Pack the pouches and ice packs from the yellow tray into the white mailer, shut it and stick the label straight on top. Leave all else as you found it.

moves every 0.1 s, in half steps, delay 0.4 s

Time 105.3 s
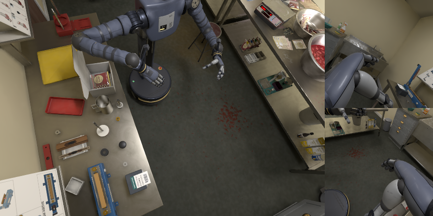C569 R520725379511592537586509450096t515477617i521617617m504617619r488618615l472613596e421690399 L614724390430517431436529571096t515512623i521394624m504394625r487393622l472396602e635760510

B570500500
B568500500
B565500500
R498498502 B560500500
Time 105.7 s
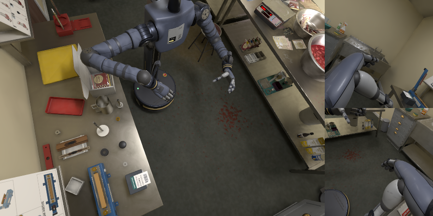C569 R536726354511592537586509450096t515477617i521617617m504617619r488618615l472613596e437690374 L630725366430517431436529571096t515512623i521394624m504394625r487393622l472396602e651760485

B554500500
B548500501
B540500500
B531500500
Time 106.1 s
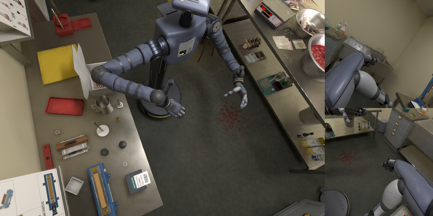C569 R551726330511592537586510450096t515477617i521617617m504617619r488618615l472614595e453690350 L645725341430517431436529571096t515512623i521394624m504394625r487393622l472396602e666760462

B522500500
B513500500
hold
B500500495
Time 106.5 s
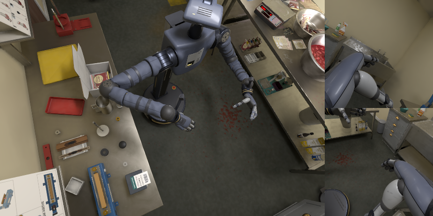C569 R562726313511592537586510450096t515477617i521617617m504617619r488618615l472614595e462690336 L656725325430517431436529571096t515512623i521394624m504394625r487393622l472396602e676760447

B499500489
B500500482
B500500476
B500500469
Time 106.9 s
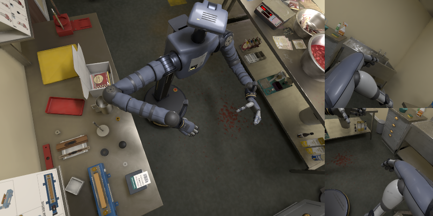C569 R565726309511592537586510450096t515477617i521617617m504617619r488618615l472614595e464690333 L659725321430517431436529571096t515512623i521394624m504394625r487393622l472396602e677760444

R498500500 L498500498 B500500464
B500500458
B500500453
B500500448
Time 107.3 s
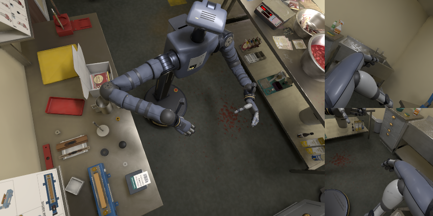C569 R558726310513592536583510446096t515477617i521617617m504617619r488618615l472614595e458690340 L652725317426517435440529575096t515512623i521394624m504394625r487393622l472396602e678760436

B500500443
L498500500 B500500438
R498500502 B500500434
B500500430
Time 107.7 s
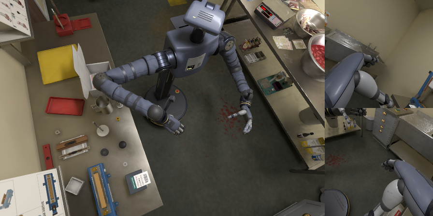C569 R542726312518592534576509435096t515477617i521617617m504617619r488618615l472614595e446690356 L637725306418517445451529582096t515512623i521394624m504394625r487393622l472396602e678760421

B500500426
B500500423
B500500420
B500500418
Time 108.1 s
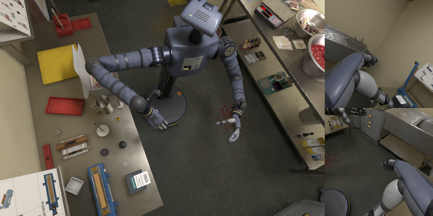C569 R521726319524592530562509422096t515477617i521617617m504617619r488618615l472614595e435690380 L613725295409517461467529590096t515512623i521394624m504394625r487393622l472396602e674761399

B500500416
B500500414
B500500413
B500500413
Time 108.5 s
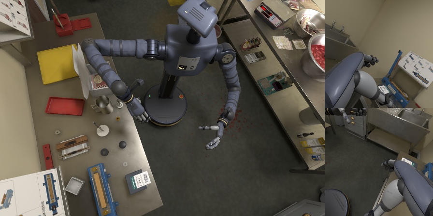C569 R497726332530592524543509410096t515477617i521617617m504617619r488618615l472614595e427690413 L581725288403517483488529595096t515512623i521394624m504394625r487393622l472396602e664761375

B500500413
L500500500 B500500413
B500500414
B500500415
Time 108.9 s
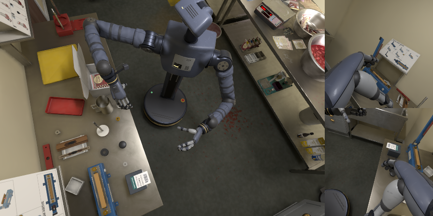C569 R474726353535592516519509402096t515477617i521617617m504617619r488618615l472614595e427690449 L544725289402517508513529595096t515512623i521394624m504394625r487393622l472396602e647761352

B500500417
B500500419
B500500422
B500500425
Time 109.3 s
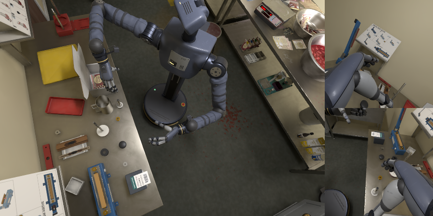C569 R458726379538592506493509401096t515477617i521617617m504617619r488618615l472614595e437690483 L510725299407517533536529588096t515512623i521394624m504394625r487393622l472396602e625761334

B500500429
B500500433
B500500437
B500500442
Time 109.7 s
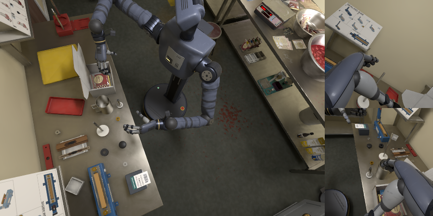C569 R449726406539592497470509405096t515477617i521617617m504617619r488618615l472614595e453690512 L481725316417517554556529577096t515512623i521394624m504394625r487393622l472396602e601761323

B500500447
L502500498 B500500452
B500500457
B500499463
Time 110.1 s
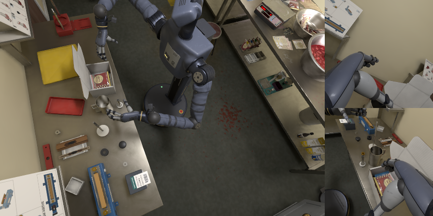C569 R447726429537592489452509413096t515477617i521617617m504617619r488618615l472614595e471690532 L460725335430517569570529565096t515512623i521394624m504394625r487393622l472396602e581761318

R500500498 B500499469
B500499475
L502500498 B500499481
B500499488
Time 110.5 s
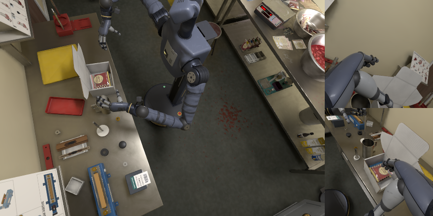C569 R449726446535592484440509420096t515477617i521617617m504617619r488618615l472614595e485690543 L448725351440517578579529555096t515512623i521394624m504394625r487393622l472396602e566761317

R500498498 L502498498 B500499494
hold
R500500498
hold
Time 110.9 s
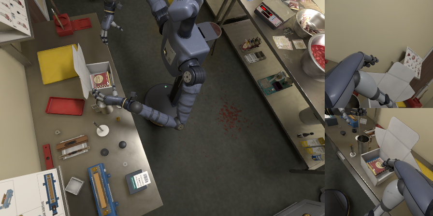C569 R450726454534592482435509425096t515477617i521617617m504617619r488618615l472614595e492690548 L444725359445517582582529549096t515512623i521394624m504394625r487393622l472396602e560760317

L500500500
hold
hold
R506502524496504506500t500505503i500495503m500494504r500493504l500494504 L484502496496502494500t500495501i500505501m500506500r500506500l500504502 B500500500
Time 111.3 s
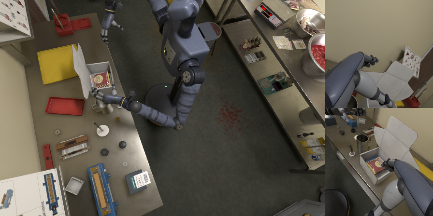C569 R450726454534592482434510425096t515477617i521617617m504617619r488618615l472614595e492690548 L443725360446517582582529548096t515512623i521394624m504394625r487393622l472396602e559760317

R513506548492508514500t500512507i500489507m500488507r500487506l500489508 L464506493490506488500t500489501i500512501m500512500r500512500l500509505
R515512568488514520500t500511506m500488506r500487505l500488508e568686509 L442510493484510480500t500489501i500513501m500512500r500512500
R512518578486518522500i500488505m500487503r500488503l500489506e584680490 L428514493481510476500t500487500i500511500m500512500r500512500l500506503
R504526574486522522500t500511502i500487502m500488500r500489501l500491505 L426514482481510474500t500488500i500511500m500512500r500512500l501508503
R497530556484522522500t500511502i500490501m500489500r500487500l500491504 L435512475479510472500t500488500i500511500m500512500r500512500l501510502
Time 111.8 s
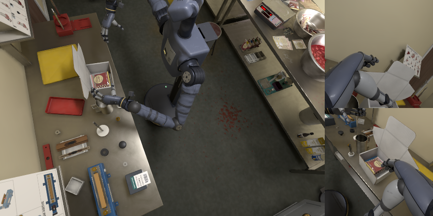C569 R451726458529593478432504427096t515481620i521613620m504612623r488612619l473607601e497705550 L440725359448521583585527546092t515507624i521401626m504400625r488399622l472400604e556758315

R483534534482522520500t500508501i500488500m500488500r500488500l500490503 L441506469479510472500t500487500i500511500m500512500r500512500l500511502
R470538513480524516500t500509500i500488500m500488500r500488500l500488502 L443504469479510474500t500489500i500511500m500512500r500512500l500513500
R452544489478524512500t500510500i500488500m500488500r500487500l500488500 L445508475479510476500t500490500i500512500m500512500r500512500l500512500
R439548469476524510500t500510500i500488500m500488500r500488500l500489500 L448512485481510476500t500491500i500506500m500505500r500505500l500511500
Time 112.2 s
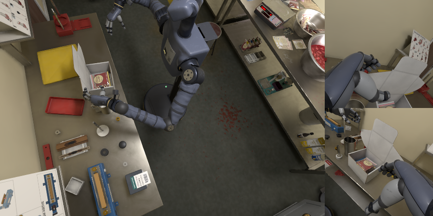C569 R452731473509593464423484439086t515495624i521596625m504596625r488596622l473594608e515738545 L425729356461542582592516535061t515491624i521416626m504415625r488415622l473411609e539747311

R425544454476522506500t500510500i500488500m500488500r500488500l500490500 L458520501486508482500t500498500i500505500m500505500r500505500l500505500
R417534450476520500500t500510500i500488500m500488500r500489500l500495500 L470524513490504490500t500497500l500503500
R409520452478518492500t500510500i500495500m500495500r500495500l500496500 L484518512t500498499i500503499m500502499
R403506458480514486500t500510500i500495500m500495500r500496500e415506470 L496506504498500498500t501489498i500507499m500503499
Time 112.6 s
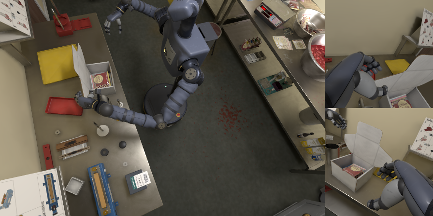C569 R442740471493586449416467457060t515506625i521582625m504581625r488580621l473578609e523751537 L414732351477560577597503526035t515479625i521429626m504429625r488429622l473426609e523734313

R399490466482508480500t500503500i500499500m500499500e397490470 Lt500498500i500502500m500501500
R397478472485504474500t500504499i500495499m500496499 Lt500494499i500503499m500502500
R394468478487502470500t500504500i500498500m500499500 Lt499504501i500496500m500499500
R396460482489500468500t500504499m500499500 Lm500499500
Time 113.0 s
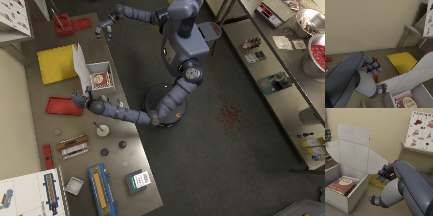C569 R422745461490577437410466473038t515518625i521571625m504571625r488570621l473572609e510755531 L410735353482564574597500523026t515474624i521433625m504432625r488431622l472429609e518732316

R402460482491498468500t500508499i500498500m500499500 Li500497501
R412468476491498470500t500502500i500499500m500499500
R437484469492498478500t500505499i500497499
R461498467496498486500t500498500i500501500m500501500
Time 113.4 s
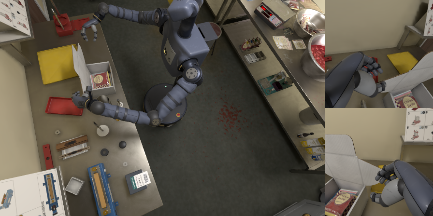C569 R401739456505571429404484477030t515523624i521568625m504568625r488569621l473571609e486747525 L410735353482565574597499524026t515473624i521433625m504432625r488431622l472429609e518732316

R482502480498500492500
hold
Rt500499501
hold
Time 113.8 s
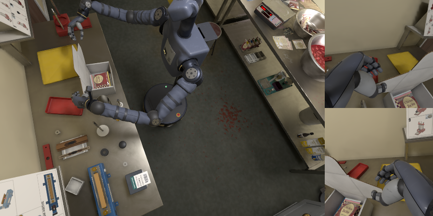C569 R387735450519565426403499475024t515528624i521566625m504567625r488569621l473571609e470740513 L410736353482564574597499524028t515474624i521432625m504432625r488431622l472429609e518732316

hold
hold
Lt505498500i500495501m500499501
Lt528487498i501477500m500486504r500495501l500499500
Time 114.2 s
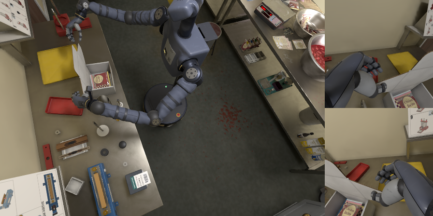C569 R386735449519564426403500475028t515525624i521568625m504568625r488569621l473571609e469740513 L410735353482564574597499524028t515474624i521432625m504432625r488431622l472429609e518732316

Lt547467486i503452492m500460503r499480503l497491500
Lt546449469i505442480m500431487r497454496l492474494
Lt521441457i504453476m500435476r496440483l489459485
Lt494450461i503473480m500461479r496448475l492462480
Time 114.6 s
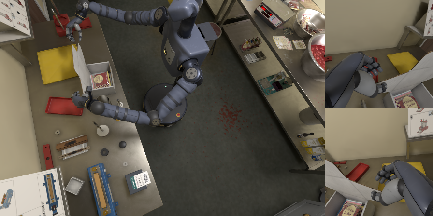C569 R386735449519564426403500475028t515525625i521568625m504568625r488569621l473571609e469740513 L410735353482564574597499524030t523472625i521424626m504428627r488430622l472429609e518732316

Lt486471477i501487488l495475481
Lt489487490i501494493m501493493r499487488
Lt495497498l499495495
L502496502496502500500t498499501
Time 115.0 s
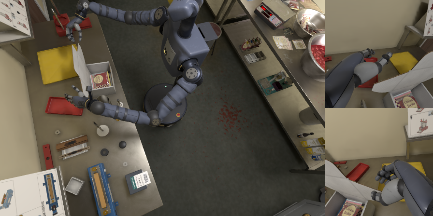C569 R386735449519564426403500475028t515525625i521568625m504568625r488569621l473571609e469740513 L410735353482564574597499524035t568408583i526363603m504354609r483368609l462389597e518732316

L508492504490508500500m500498498
L516488508484514500500
L522484512478520498500
L526480513474524497500
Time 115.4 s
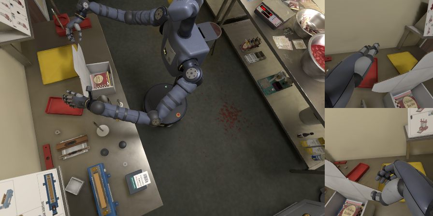C569 R386735449519564426403500475028t515525625i521568625m504568625r488569621l473571609e469740513 L410735353483565574597500523029t556396574i527357597m505348603r482355598l460377585e518732316

L526480513472524497500
L526484515474526497500l500500499
L526484515474526497500
L526486513474526497500
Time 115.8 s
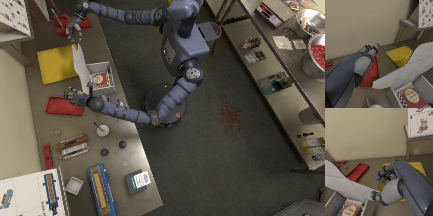C569 R386735449519564426403500475028t515525625i521568625m504568625r488569621l473571609e469740513 L415732355493576565600501510030t556396575i527357596m505346602r482355597l460377585e517727315

L528486513474528497500
L528488513476528496500
L528490513476528496500l500500501
L528490513474526495500
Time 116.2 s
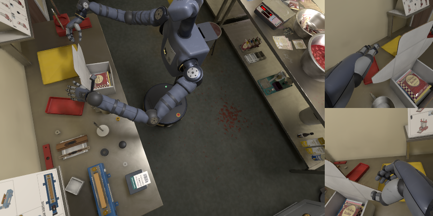C569 R386735449519564426403500475028t515525625i521568625m504568625r488569621l473571609e469740513 L421730357504587549600500491030t556396575i527357596m505346602r482355597l460377585e514721314

L528492513474526495500
L526494511476528496500
L526496511476528494500l500500499
L524500512476528494500
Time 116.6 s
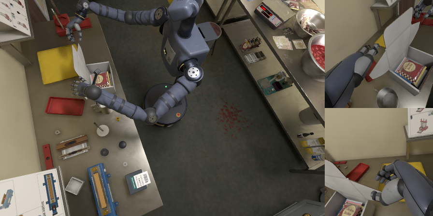C569 R386735449519564426403500475028t515525625i521568625m504568625r488569621l473571609e469740513 L427728359515594530596494471030t556396575i527357596m505346602r482355597l460377585e512716315

L522502512476528496500l500500499
L518504514474526495500
L514504514474526493500
L510508514474526493500
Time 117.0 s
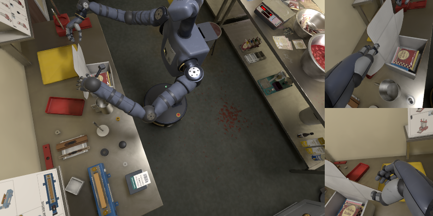C569 R386735449519564426403500475028t515525625i521568625m504568625r488569621l473571609e469740513 L433727360522597509588484454030t556396575i527357596m505346602r482355597l460377585e509711316

L506510514474526495500
L504512514474524495500
L502514516474524493500
L500516516472524493500
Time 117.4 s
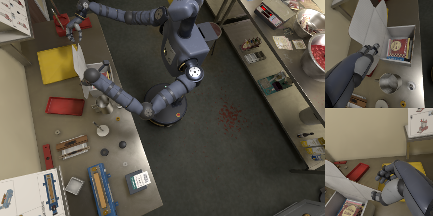C569 R386735449519564426403500475028t515525625i521568625m504568625r488569621l473571609e469740513 L436728362525596485576471442030t556396575i527357596m505346602r482355597l460377585e505707320

L496518518472524493500e479476530
L492520518472524493500e479464530
L490522518472522493500e479470534
L490524516472522493500e475484541
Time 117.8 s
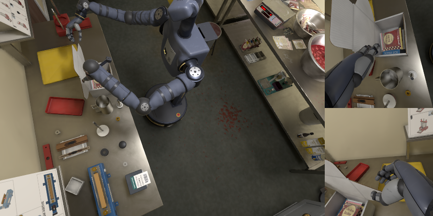C569 R386735449519564426403500475028t515525625i521568625m504568625r488569621l473571609e469740513 L437731364524589462564456437030t556396575i527357596m505346602r482355597l460377585e501704326

L488524518472522491500e477492546
L488528518472520491500e475496551
L488530518470518489500e477500554
Re500502500 L488532516470518489500e479496556
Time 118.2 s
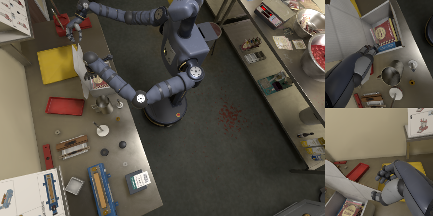C569 R386735449519564426403500475028t515525625i521568625m504568625r488569621l473571609e469740513 L435735367520578441550440438030t556396575i527357596m505346602r482355597l460377585e496698333

Re498502500 L488534516472518489500e481490556
L490536514476514490500e487498550
L494538510482510492500e489510540
L496530506490506496500e494510524
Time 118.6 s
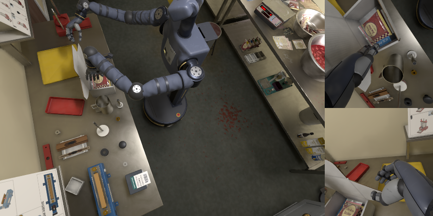C569 R386735449519564426403500475028t515525625i521568625m504568625r488569621l473571609e469740513 L432741370516562423537424447030t556396575i527357596m505346602r482355597l460377585e492697345

hold
L500502500
hold
hold
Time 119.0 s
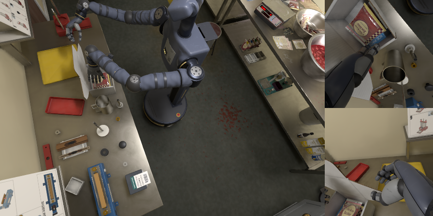C569 R386735449519564426403500475028t515525625i521568625m504568625r488569621l473571609e469740513 L430748372512549414528415456030t556396575i527357596m505346602r482355597l460377585e490698354

L502514496494500498500
L504532492490500498500
L504548492490498498500
L502556494494498498500
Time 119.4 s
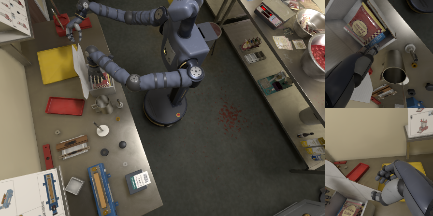C569 R386735449519564426403500475028t515525625i521568625m504568625r488569621l473571609e469740513 L430749372512549414529415455030t556396575i527357596m505346602r482355597l460377585e490698354

L502562498496500498500
L502562500e504544508
L502562500e504546508
L500560498
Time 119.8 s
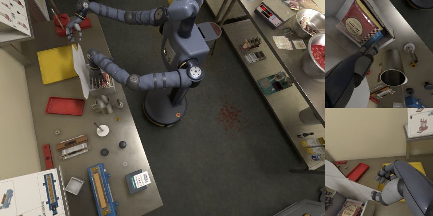C569 R386735449519564426403500475028t515525625i521568625m504568625r488569621l473571609e469740513 L431758370514543411527412461030t556396575i527357596m505346602r482355597l460377585e489703357

L500546500
L500532500
L500524502
L500518500
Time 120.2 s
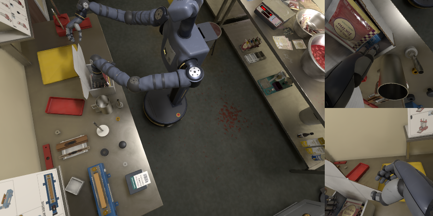C569 R386735449519564426403500475028t515525625i521568625m504568625r488569621l473571609e469740513 L431771370514543411527412462030t556396575i527357596m505346602r482355597l460377585e490712359

hold
L502506498e504512498
L500506498502500500500e504514496
L500508500504500500500e504512494
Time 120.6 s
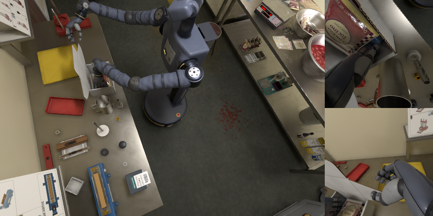C569 R386735449519564426403500475028t515525625i521568625m504568625r488569621l473571609e469740513 L431776371514543411527412462029t556396575i527357596m505347603r482355597l460377585e490715361

L498508500504500500500
L498508502506502500500i500501501m500497496
L498508502506502500500i499501502m500496495
L498506504506500502500m500495494
